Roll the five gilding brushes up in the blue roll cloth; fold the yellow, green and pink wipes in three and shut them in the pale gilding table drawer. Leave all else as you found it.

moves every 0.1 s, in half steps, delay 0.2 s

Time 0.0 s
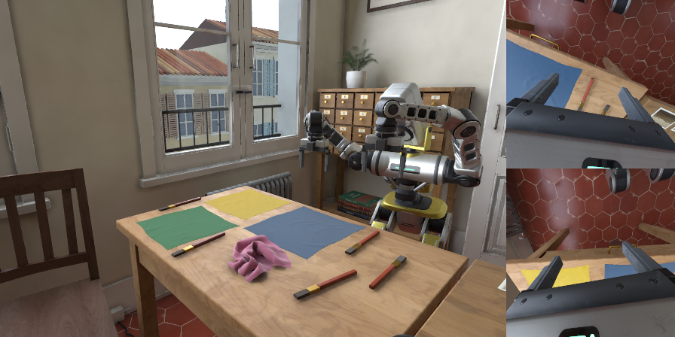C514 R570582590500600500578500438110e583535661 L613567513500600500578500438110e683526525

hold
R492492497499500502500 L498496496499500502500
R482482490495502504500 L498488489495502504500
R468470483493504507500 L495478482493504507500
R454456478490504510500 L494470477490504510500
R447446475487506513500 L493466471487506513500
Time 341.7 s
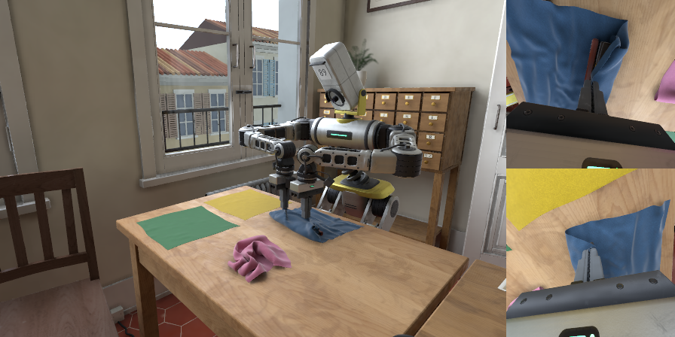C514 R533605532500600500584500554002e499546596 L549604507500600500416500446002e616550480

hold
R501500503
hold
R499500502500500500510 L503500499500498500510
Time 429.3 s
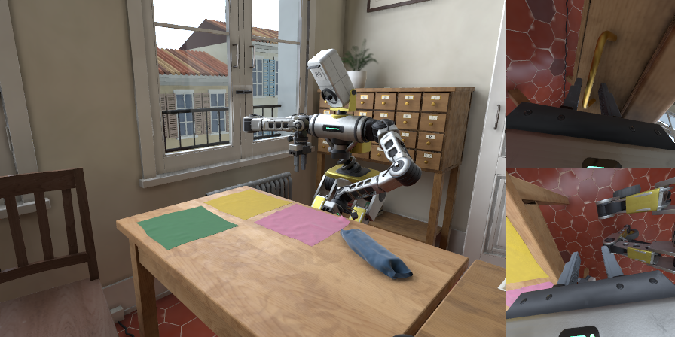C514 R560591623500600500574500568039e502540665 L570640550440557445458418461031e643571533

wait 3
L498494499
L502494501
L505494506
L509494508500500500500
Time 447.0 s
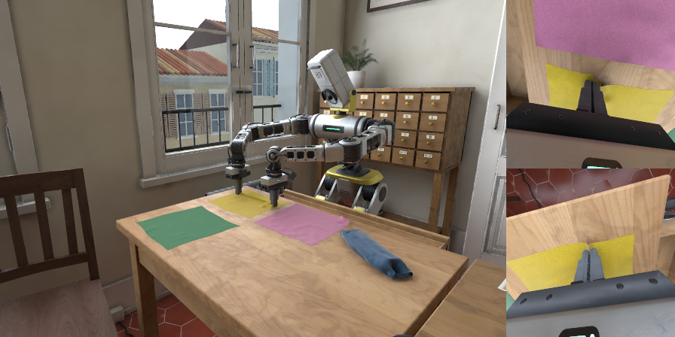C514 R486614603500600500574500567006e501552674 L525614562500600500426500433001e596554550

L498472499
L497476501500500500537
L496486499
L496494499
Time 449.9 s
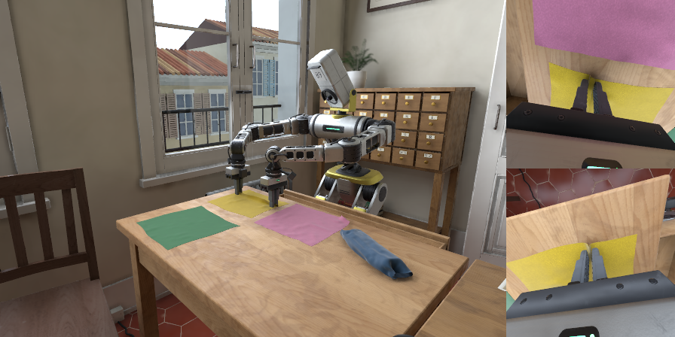C514 R486614603500600500574500567008e500552674 L524614562500600500426500433012e595554551

R500502500500500500495 L500504500500500500494
L500504500500500500494
hold
hold
hold
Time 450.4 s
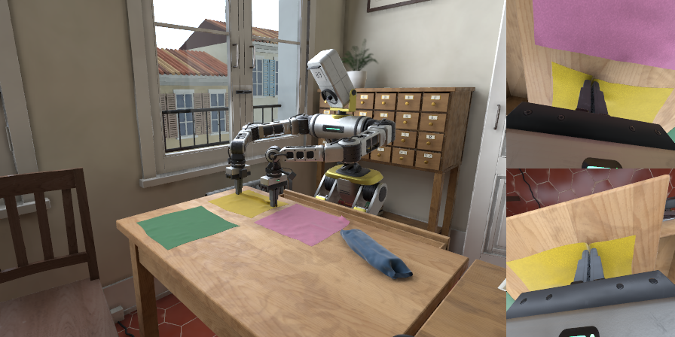C514 R486614603500600500574501567002e500552674 L524614562500600500426500433003e595554551

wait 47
R499492502501500498500 L501488498
R501480503 L501474498
R502470501 L500464500500500500495
R502466501502500501500 L500464500
R500466500 L501464498
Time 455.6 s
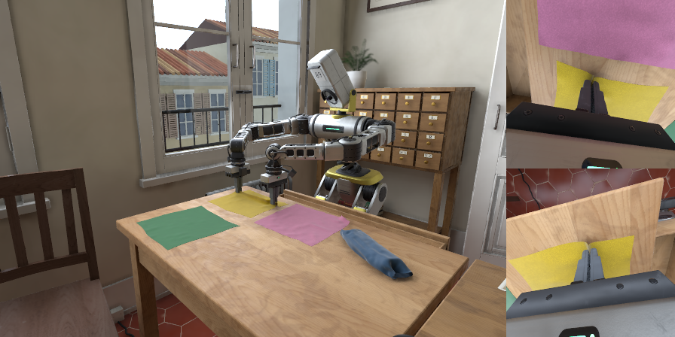C514 R487610604500600500574500567002e500550674 L525609562500600500426500433003e596552550

R502470501 L501468498
R500482500 L500480500
hold
hold
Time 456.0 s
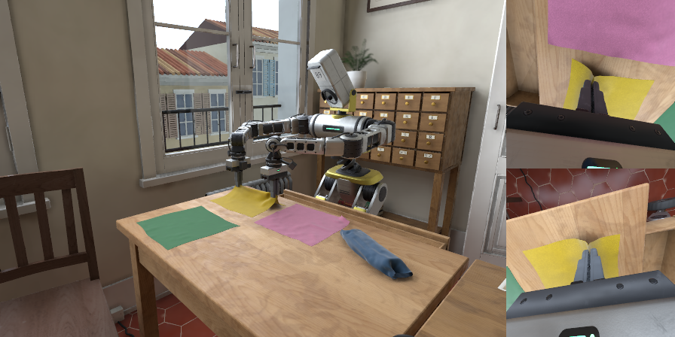C514 R487604604500600501574500567002e500548674 L525603562500600500426500433002e596549549

hold
R502486501 L500488500
R502470501 L500472500
R500454500 L503458499
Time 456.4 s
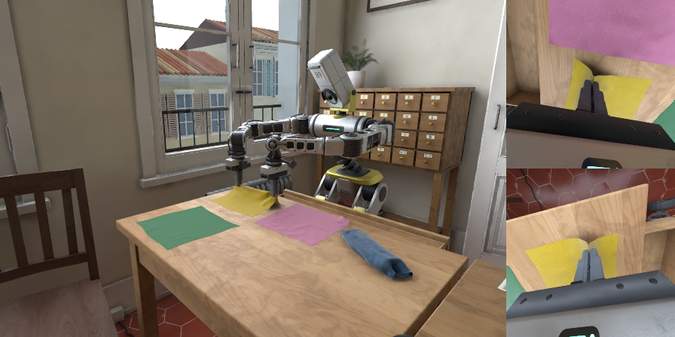C514 R487603604500600501574499567002e500547674 L525602562500600500426500433002e596548549

R502444501 L503448499500498500500
R504436501 L503440499
R506434502e500468500 L507438500e504462498
R509432501e502462501 L511436502
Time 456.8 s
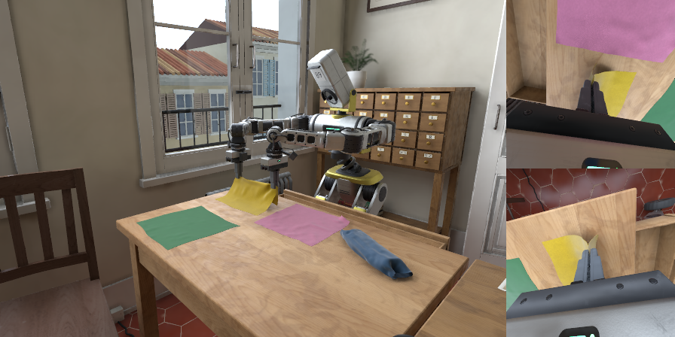C514 R487591604500600501574500567002e500543674 L525591562500600500427500432002e596543549

R515432503500500500500 L515434503
R524432507 L524432507
R535436512 L535436512
R542456517 L543456515
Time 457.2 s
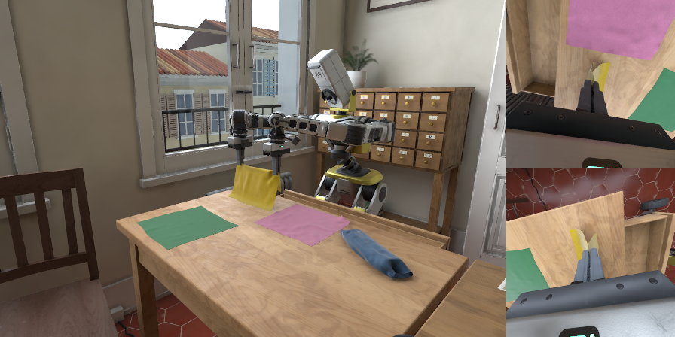C514 R491576605500600500574500567002e500535675 L529576563500600500427500432002e598535547

R548478518 L547478516e534480475
R556494521 L557492520e542480471
R562496526 L565496525e542490471
R566498528 L567500529e541500472
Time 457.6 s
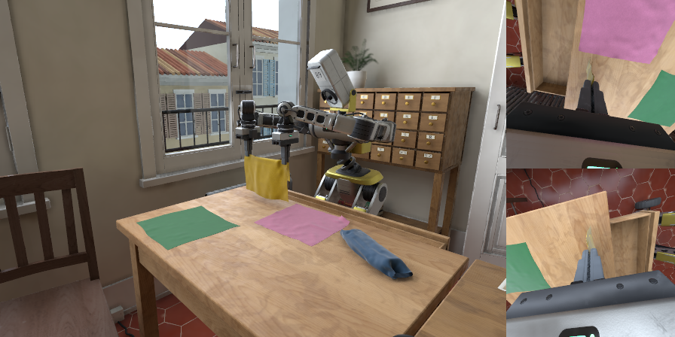C514 R501570609500600500574500567002e500533679 L539570567500600500427499432002e605531542

R566500531 L567500529e543486476
R566504531 L567502529e542478481
R563508531 L565508533e540488481
R562518533 L562518533
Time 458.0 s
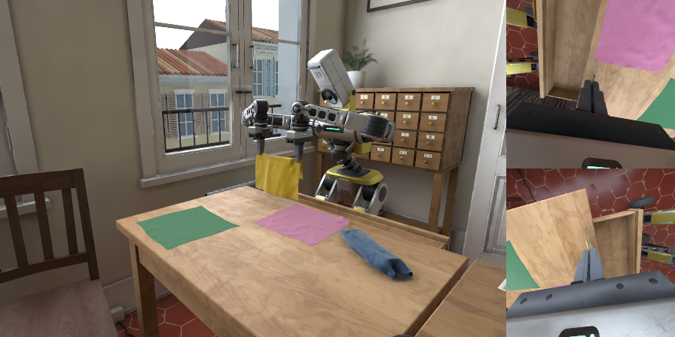C514 R516570616499600500574500567002e500533683 L554569574500600500427499432002e615528537

R560528536 L562528533
R555538533 L554538530
R547544527 L547544527
R534548521 L534548521
